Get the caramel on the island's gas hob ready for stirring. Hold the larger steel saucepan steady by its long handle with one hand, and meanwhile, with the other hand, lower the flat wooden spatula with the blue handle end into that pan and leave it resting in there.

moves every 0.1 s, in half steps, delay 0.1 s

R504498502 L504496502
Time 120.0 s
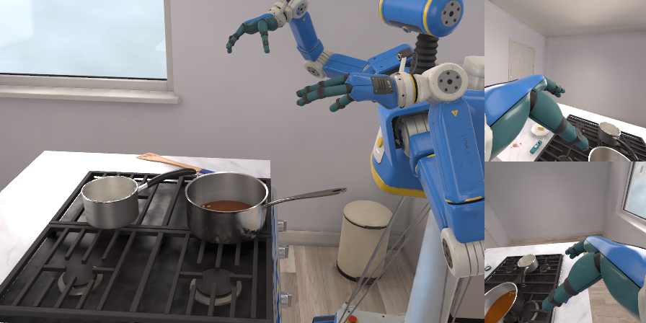C525 R507571608480565427404502528096t515488623i521606624m504606625e577597685 L540567466426551544566539564096t515512623i521394624m504394625e614628435

Rm500498500
Ri498500500m500481499
Ri496500500m500456485
Ri495500500m501445462
Rm502459456
Ri498500500m502482469
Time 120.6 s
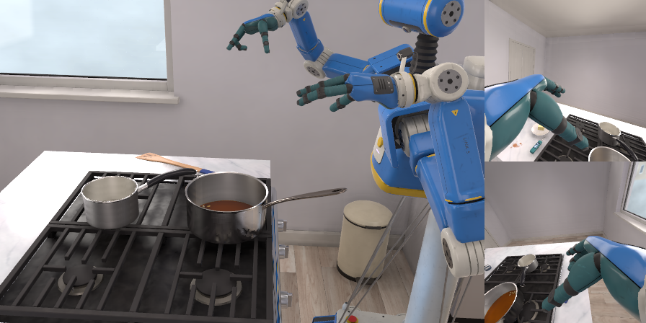C525 R507571608480565427404502528076t515488623i517605624m505553599e577597685 L540567466426552544566539564096t515512623i521394624m504394625e614628435

Rm501496487
Rm500499494
Rm500500495
B499505500
B496517499
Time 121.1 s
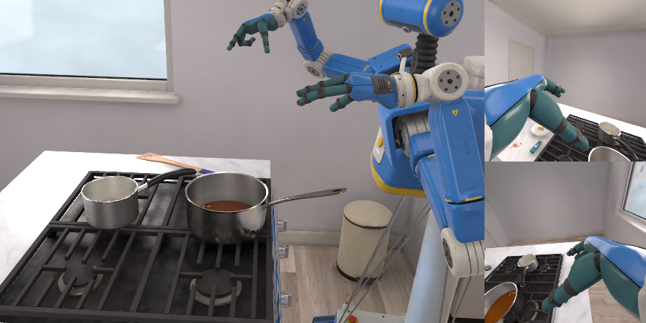C525 R507571608480565427404502528072t515488623i516605624m506544575e577597685 L540567466426552544566539564096t515512623i521394624m504394625e614628435

B493533497
B490545497
B489551497
R500494474 B489548497
B491538497
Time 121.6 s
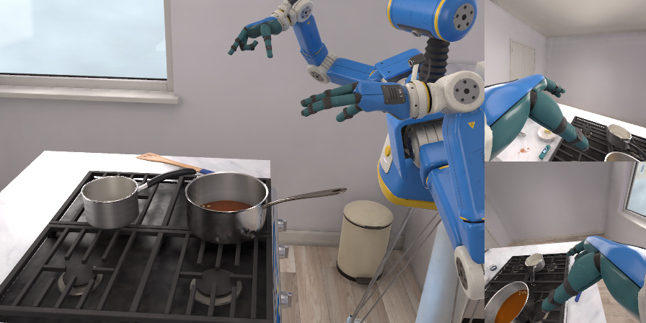C525 R509571588479565427404502529072t515488623i516605624m506544574e578597667 L540567446427552545566539564096t515512623i521394624m504394625e614629418

B495523498
hold
hold
hold
L504494510
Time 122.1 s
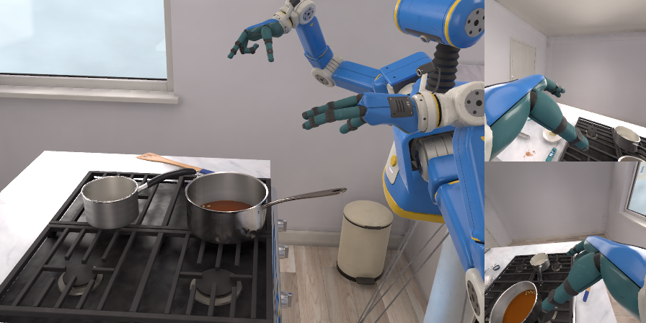C525 R509571581479565427405502530072t515488623i516605624m506544574e581598657 L539567439427552545567539563096t515512623i521394624m504394625e613627406

hold
hold
hold
hold
hold
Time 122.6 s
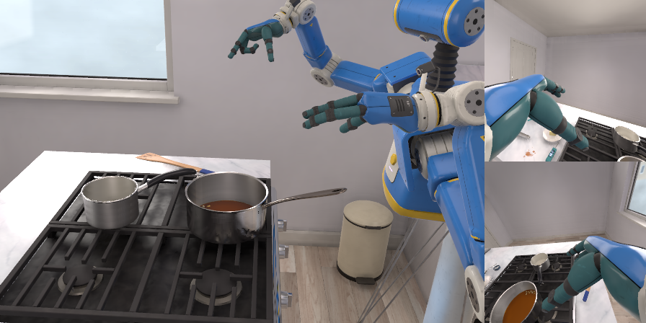C525 R509571579479565427405502530072t515488623i516605624m506544574e580597656 L539567437427551545567539563096t515512623i521394624m504394625e613628406

hold
hold
R498512506500508500500t500510501i500490501 L506506507497506503500t500490501i500510501m500511500
R491528507501518498500t500512501i500489501 L506516511494514508500t500489501i500512501m500512500
R482548512502530496500t500513501i500487500 L508530518490522513500t500486501i500513500m500512500
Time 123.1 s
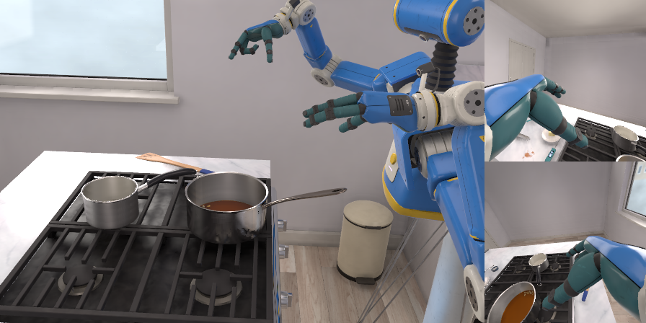C525 R508574581475565429406502535059t515496624i516596625m506544574e580598657 L539568440428551547568542560086t515504624i521404626m504402625e613632408

R476564516502540494500t500510497i499487490 L509538525489530517500t500488500i500511500m500512500
R470580520504548495500t500511490i500486484 L513548531485536520500t500488500i500512500m500512500
R464588524505554493500t501513483i501489484 L513552536483542525500t500488500i500512500m500512500
R462592523503558493500i501492491 L513556540480544526500t500488500i500512500m500512500
R460594522503560493500t500507491i500497497e465524470 L512556540480544526500t500497500i500502500m500501500
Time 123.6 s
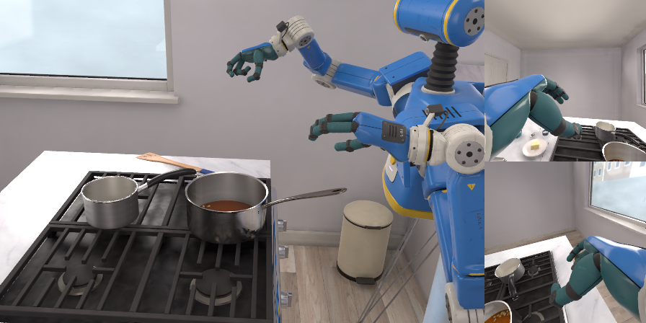C525 R500591586456569443424505565032t517513612i516578609m506544574e581600657 L542579446434546560573558535053t515488625i521420625m504418625e612649418

R460596522505560493500i500497500e459532463 L512556540480544526500t501487498i500508499m500504499
R460596522505558493500t500504499e458518461 L512556540480546526500t500497500i500502500m500503500
R458594522505558493500i501495499m500500499e458490461 L512556540480546526500t499500500m500501500
R458594522505558493500t500501500i500499500m500500501e458470461 L513558540480546526500t500489498i500508499m500506499
R458594522503560493500i500501500m500500501e453466452 L513556540478544526500t500501500i500499500m500502500
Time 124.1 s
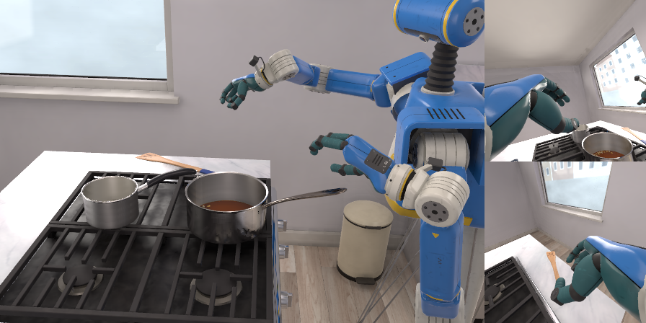C525 R489615592438573471464506593023t516520607i517572607m506544574e572604650 L545593457450544575564577498041t515480624i521426625m504423625e607666436

R460594522503560493500e449466442 L513556540478544526500i500498500
R458594522503558493500e447472430 L511556541478546526500
R458592522505558493500e447480424 L510556539481544525500
R458592522505556493500e445486410 L512554540481544525500
R458590522503554493500e450494401 L512550540482540523500
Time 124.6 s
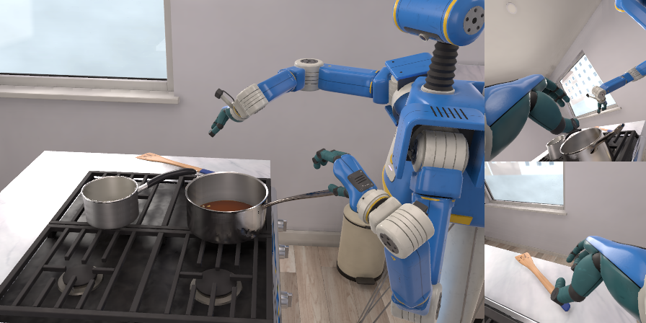C525 R478639599437577505513503599024t516519607i517574607m506544575e560597635 L548607467469548582539585465039t515480624i521426625m504426625e601672450

R464574519502548494500e458506404 L509542534483536521500e494500510
R470560515502540496500e469524413 L510534528485530515500e511496494
R479542513502530496500 L509524521489522511500e518496484
R490528509501520498500 L509514515492514508500e514496486
R497514507 L505506509e508498492
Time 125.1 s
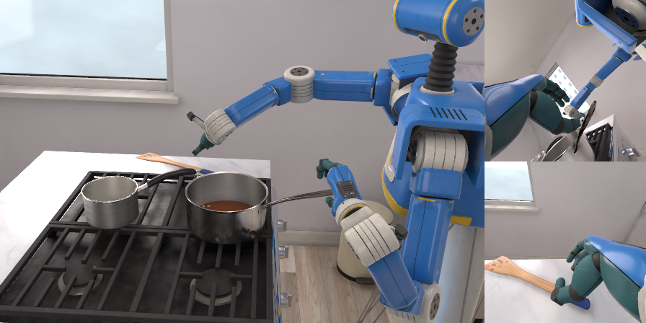C525 R470655603447580528547500588024t516519607i517574607m506544575e550600612 L550618473484554583514584448040t515481624i521426625m504426625e601673451

L504500506499502502500e503500497
R503498503500500500500 L503496503
hold
hold
hold
hold
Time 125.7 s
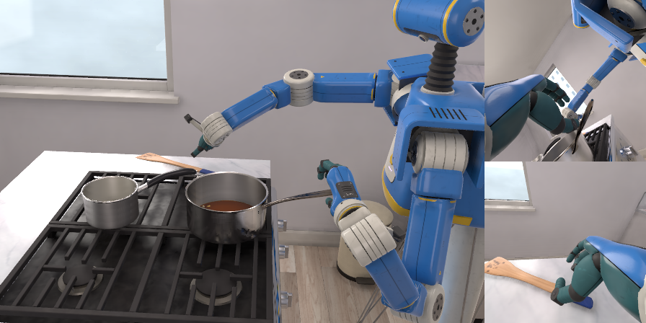C525 R470656604447580529548500588024t516519607i517574607m506544575e550601611 L550618474484554583513584447040t515481624i521426625m504426625e601673450

R504494502 L504496502
L506494502
hold
hold
hold
R499516497 L495512513
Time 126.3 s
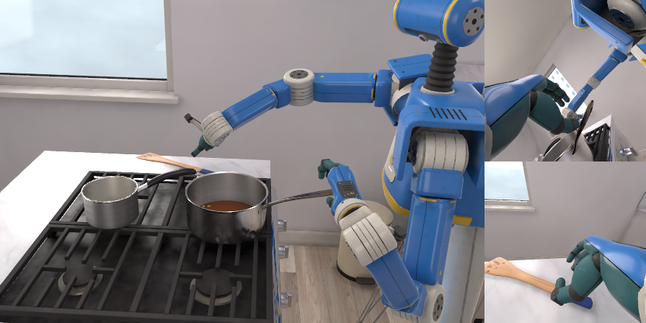C525 R470656604447580529548500588024t516519607i517574607m506544575e550601612 L550617474484554583513584447040t515481624i521426625m504426625e601673450

R496538494 L488524523
R495556491 L486532533498500499500
R495560491 L488530534e520508519
R498552495 L490526535e532504507
R501542498 L495522533e529504508
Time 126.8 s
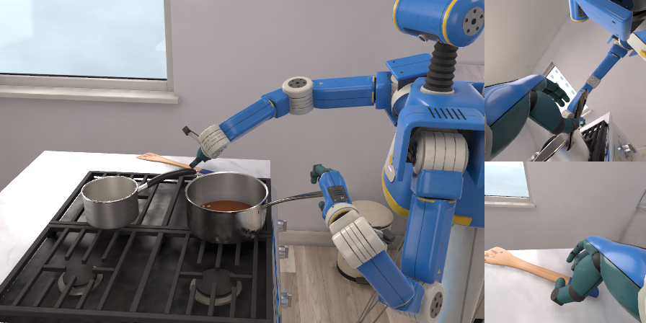C525 R468667602447580529548500588024t516519607i517574607m506544575e549606607 L547624480484555582514584447040t515481624i521426625m504426625e603675455

R502526501 L498518530e515508515
R504520502 L498514525
L498506516
R502502501 L501500509
R502500501
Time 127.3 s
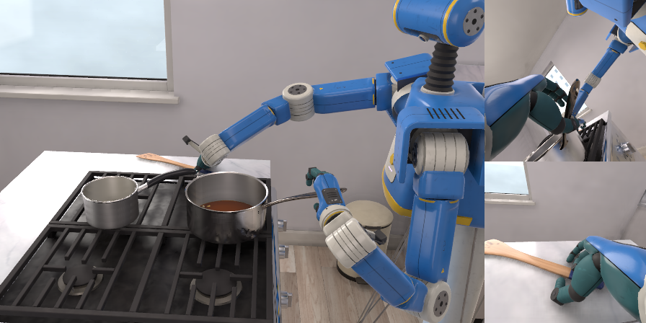C525 R468672602447580529548500588024t516519607i517574607m506544575e549611604 L546628485484555582514584447040t515481624i521426625m504426625e607677458

Rm500500499
Rt500501500
hold
hold
Rt500504500i500495500m500500501 Lt500495500i500504500m500505500
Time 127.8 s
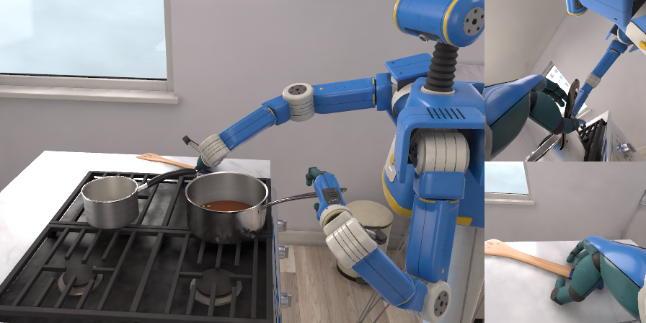C525 R468672602447580529548500588024t517520606i517574607m506544574e549611604 L546628485484555582514584447040t515481624i521426625m504426625e607677458

hold
Rt500505500i500495500 Li500504500m500505500
Ri500495500 Lt500496500i500504500m500505500
Ri500495500 Li500504500m500505500
Rt500502500i500495500 Lt500497500i500504500m500505500
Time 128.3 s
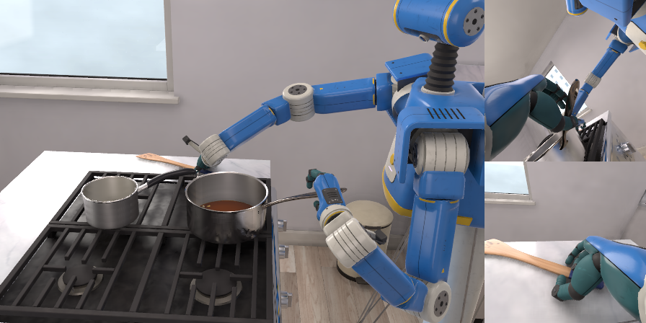C525 R468673602447580529548500588015t517525606i517566608m506544574e549611604 L546628485484555582514584447026t515474624i521432625m504434625e607677458

Rt500503500i500495500 Lt500496500i500504500m500505500
Rt501503500i501495500 Li500504500m500505500
Rt501504500i501495500 Lt500496500i500504500m500505500
Rt500499500i501495500 Lt500496500i500504500m500505500
Rt500500499i500499500 Lt499496500i500504500m500505500
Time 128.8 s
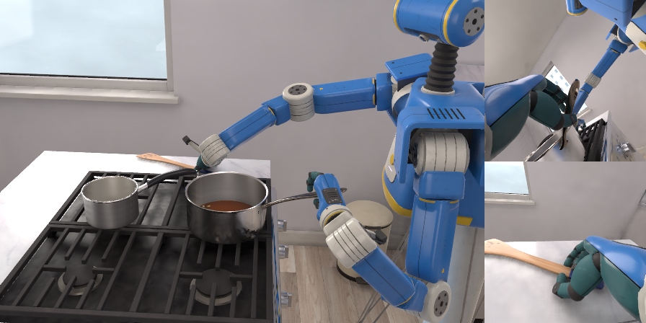C525 R468673602447580529548500588009t518528607i518561608m506544574e549611604 L546628485484555582514584447014t516469624i521438625m504442625e607677458

Rt500504498i501496497m500500499 Lt499496500i500505500m500505500
Rt500509497i501493496m500500497 Lt500496500i500505500m500505500
Rt500510496i501491494 Lt500501500i500505500m500505500
Rm500500497 Lt500496499i500502499m500501499
Ri502489494m500500497 Lt501489496i500506497m500502498
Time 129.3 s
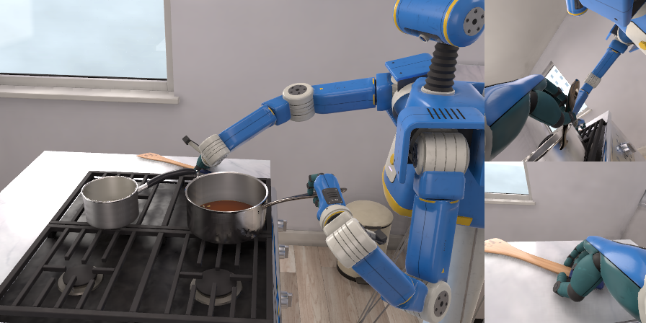C525 R468672601447580529548500588008t518530607i518562608m506544570e549611604 L546628485484555582514584447007t515467624i521442626m504447625e607677458

Rm500500497 Lt502482494i499510496m500504497
Rm500500497 Lt501485495i499509497
Lt501485495i499510496
Rm500500497
R503498503
Rm500500497 Lt501484494
R503494503
R501486503 Lt501483494i500510496
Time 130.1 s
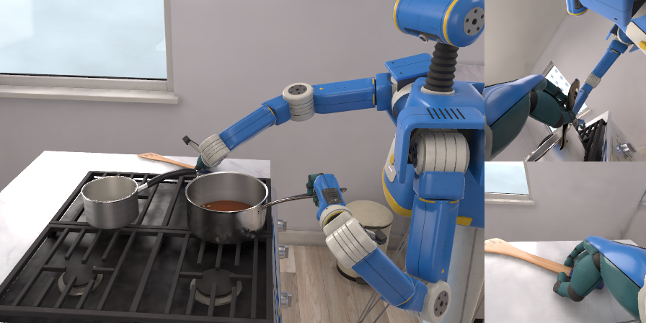C525 R468672601447580529548500588008t518530607i518562609m506544564e549611604 L546628485484555582514584447004t516465624i521443625m504448625e608677458

R501476503t500506497i502490495m500501498 Lm501504498
R502466501t500503498i502493496
R504458502t499502498i501493496
R502436501
R501414498
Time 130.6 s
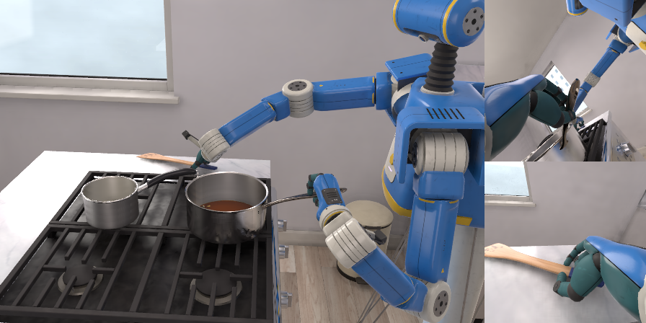C525 R468666602447580529548500588009t518530607i518562609m506545562e549606607 L546628485484555582514584447004t516465624i522443625m505447625e608677458

R504398491
R508392486
R509390484
R506396485t500503498e503424493
R507418488t500504498i502492496e502428486
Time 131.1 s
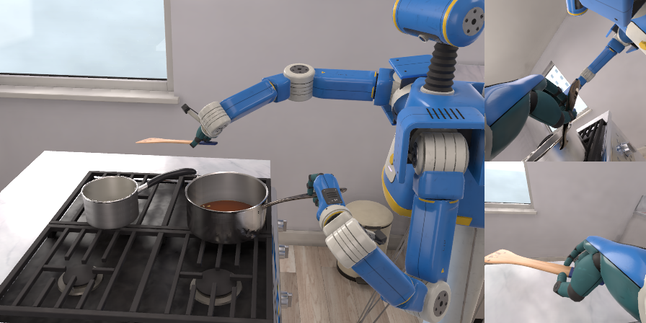C525 R468644599447580529548500588009t517530607i518562608m506545562e549595608 L546628485484555582514584447004t516465624i522444625m505447625e608677458

R506440492t500505497i502491495e502442484
R505470498e502472490
hold
Ri501492496
hold
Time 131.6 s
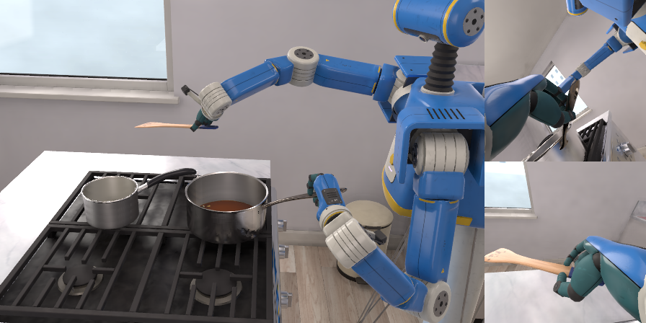C525 R469632597447580529548500588008t517530607i518561608m506545562e549583606 L546628485484555582514584447005t516465624i522443625m505447625e607677458

R504496502
R511488494501494498500
R523474481500486496500e509464510
R537456468499476493500e516430513
R548442457498470488500i502491496e528406512
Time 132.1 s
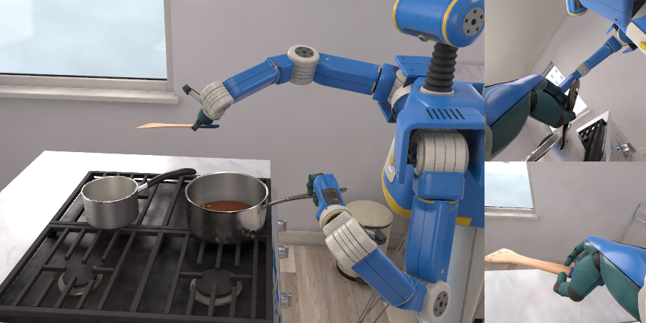C525 R470631595447581527544499590008t518530607i518561608m506545562e550580608 L546628485484555582514584447004t516465624i522443625m505447625e607677458

R557436452499464487500t500506496i502490495e530408511 Lt499483494
R558434449498462484500t500507496
R558436449498462484500i502489494
R557438448498462484500
R557444448500462485500
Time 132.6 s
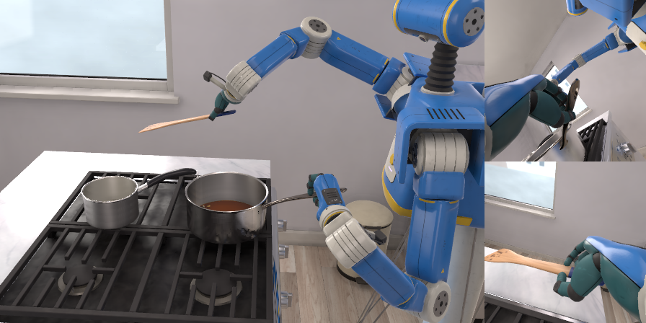C525 R484616581451587509513497599008t518530607i518561608m506545562e558559613 L546628485484555582514584447005t516465624i522443625m505447625e607677458

R557448446500462485500
R557454446500462485500
R557460448497462486500
R557468446497462486500
R557472448497462486500
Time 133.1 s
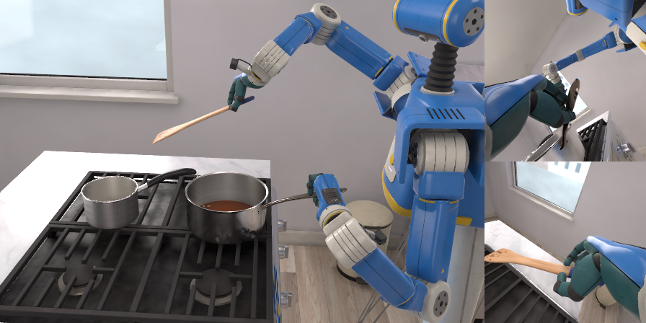C525 R496606569461592496484497599008t518530607i518561608m506545562e563552615 L546628485484555582514584447005t516465624i522443625m505447625e607677458

R556478445500462485500t500506496i502490495
R555482447500462485500t500505496i501491495
R556484445500462485500
R555482447497462486500
R554492444497462486500
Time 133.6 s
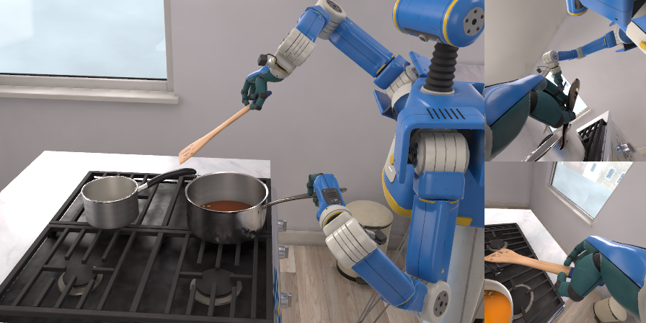C525 R510601555475596485453501588008t518530607i518562608m506545562e566548616 L546628485484555582514584447005t516465624i522443625m505447625e607677458

R551508441497464486500
R537534442498470488500
R522560448499480493500t499502498i501494497
R504580460499490497500
R494588467498496499500e469536470
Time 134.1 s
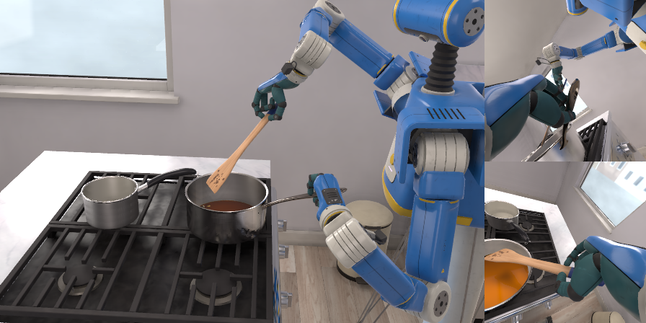C525 R520609539490597479431508572009t518530607i518562608m506545562e562552610 L546628485484555582514584447005t516465624i522443625m505447625e607677458

R493582475497498501500i501493497e472534473
R494574482497500503500t499504497i501492496e475534481
R498564490494500504500t499505497i502491496e480532490
R500554496493500506500
R501544498493500506500
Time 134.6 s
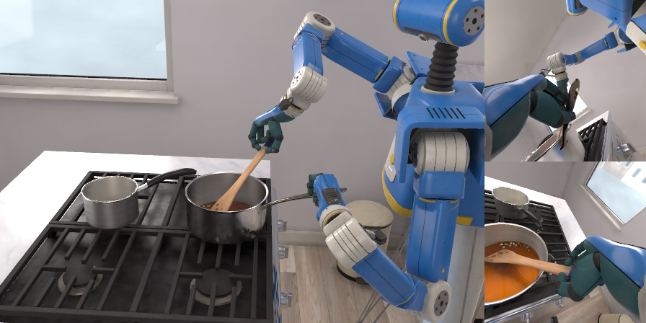C525 R518628534489597477430509571009t518530607i518562609m506545562e556559606 L546628485484555582514584447005t516465624i522443625m505447625e608677458

R502538501495500507500
R502526501496500505500
R503512503497500503500t500502497i501494496
hold
Rt500502498
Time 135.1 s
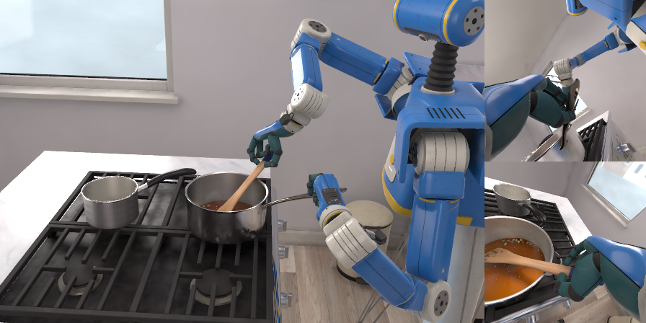C525 R517635533486595474430509571009t517530607i518562609m506545562e555563606 L546628485484555582514584447005t516465624i522443625m505447625e608677458

hold
hold
hold
hold
hold
